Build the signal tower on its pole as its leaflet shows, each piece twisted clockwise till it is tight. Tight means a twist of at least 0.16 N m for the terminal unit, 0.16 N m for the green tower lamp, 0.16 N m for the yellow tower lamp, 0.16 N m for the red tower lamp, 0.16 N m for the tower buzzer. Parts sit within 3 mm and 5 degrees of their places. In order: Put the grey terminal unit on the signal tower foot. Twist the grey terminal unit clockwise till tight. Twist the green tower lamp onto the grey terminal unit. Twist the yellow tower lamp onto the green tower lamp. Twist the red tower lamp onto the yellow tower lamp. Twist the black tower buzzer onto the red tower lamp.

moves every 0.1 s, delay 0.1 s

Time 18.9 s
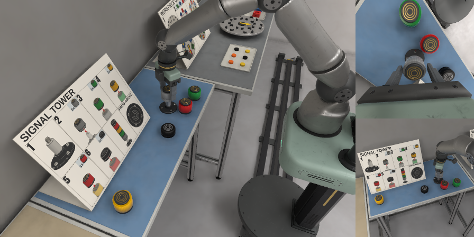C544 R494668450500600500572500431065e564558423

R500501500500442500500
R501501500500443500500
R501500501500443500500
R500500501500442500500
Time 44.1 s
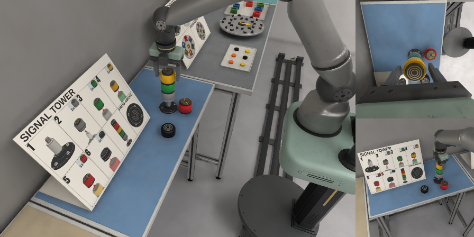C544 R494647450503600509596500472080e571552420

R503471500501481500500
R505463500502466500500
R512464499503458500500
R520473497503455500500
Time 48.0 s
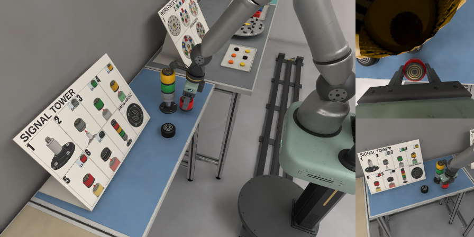C544 R513672447481598503515500599054e584545433

R507445497500463500500
R504443498500460500500
R501443498500458499500
R494444499500457499500
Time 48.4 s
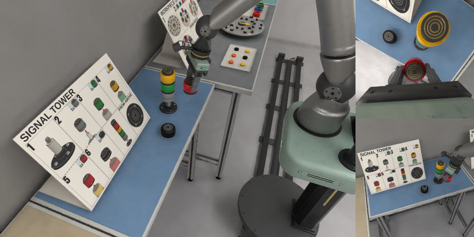C544 R515648446482598493460499592054e600538435

R486447501499458500500
R472462505499459500500
R460480508500461500500
R459499508500469500500
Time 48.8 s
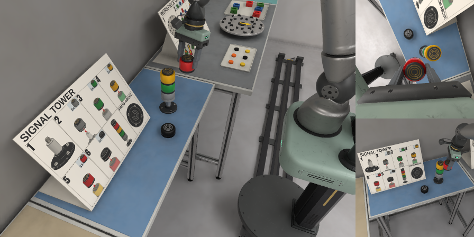C544 R507628447491598484413500550054e594543442

R467511506500477500500
R479513504500485500500
R488509502500492500500
hold
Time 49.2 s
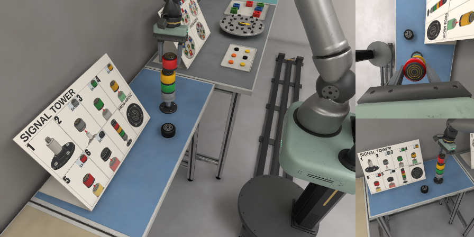C544 R494632450497598481402501520054e583551449

R499501500
hold
hold
R500504501
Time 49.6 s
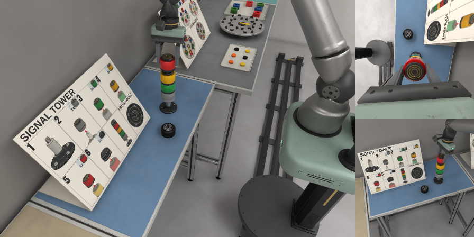C544 R494632450497598481402500519054e582551449

R500509501
R500509500
R500507500
R500504500500502501500
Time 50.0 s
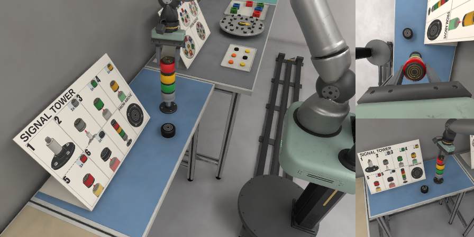C544 R494636450497598482402500519054e582552449

R500501500500506500500
R500501500500517500500
R500501500500529500500
R500501500500538500500
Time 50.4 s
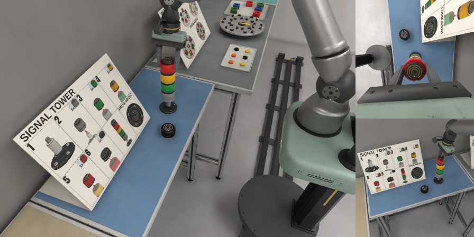C544 R494636450492598483410500543054e583550447

R499501500500543500500
R500501500500545500500
R500501500500545500500
R500501500500545500500
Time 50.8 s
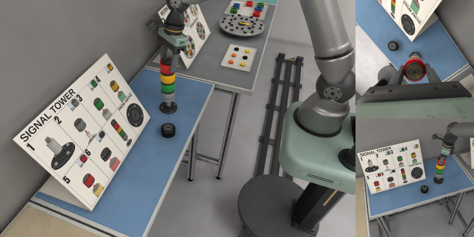C544 R493636450483598492457500590054e586545439

R500501500500545500500
R500501500500545500500
R500501500500545500500
R500501501500545500500
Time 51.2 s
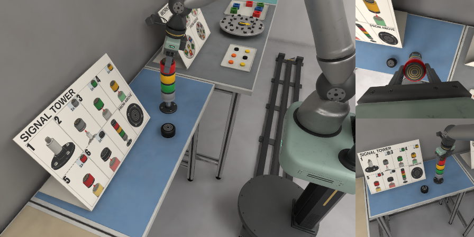C544 R493636451481598505525500597054e586543430

R500501500500545500500
R501501500500545500500
R501501500500545500500
R501501500500545499500
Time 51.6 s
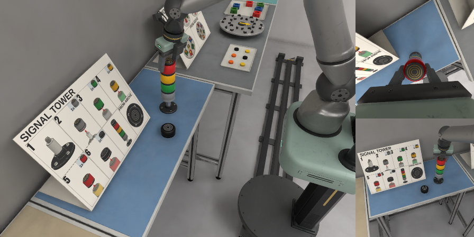C544 R494636451488598516581500558054e582544423

R501501500500545499500
R501501500500545500500
R501501500500544500500
R501501499500535500500
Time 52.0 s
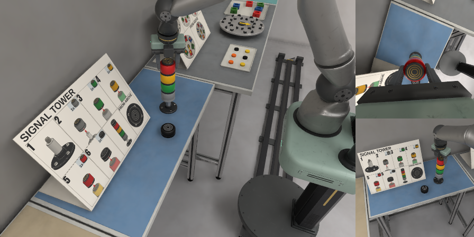C544 R494636451501598519600500494054e576548418

R501501499500524500500
R501501499500513500500
hold
R501501501499502500500
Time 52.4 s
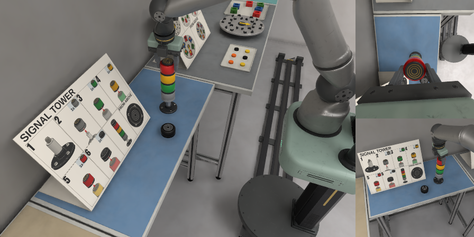C544 R494636451505598519596501473054e574549417

hold
hold
R501501501500502499521
R501500499500502499526
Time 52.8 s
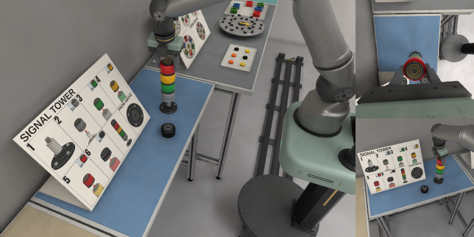C544 R494637451506598519596500472066e573550417

R500495493499496500500
R500492484498487501500
R500506473497473501500
R499524464496460500500
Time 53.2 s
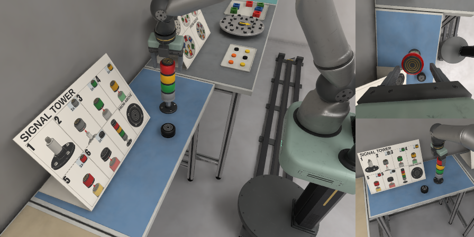C544 R494636444501599517600500493080e576547416

R500532464495454499500
R501533467494452498500
R501534469495452497500
R501536470496452496500
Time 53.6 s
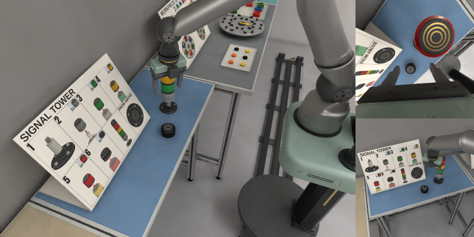C544 R494651428495600507579499562080e575548419

R502537470496453496500
R502537472497456496500
R502530479498467497500
R501521486499479498500
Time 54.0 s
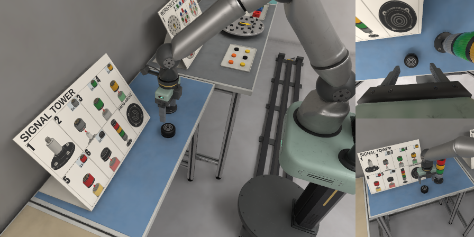C544 R495667417499600501527500596080e568554422

R500510493499490499500
R500503498
R501500500500500500500
hold
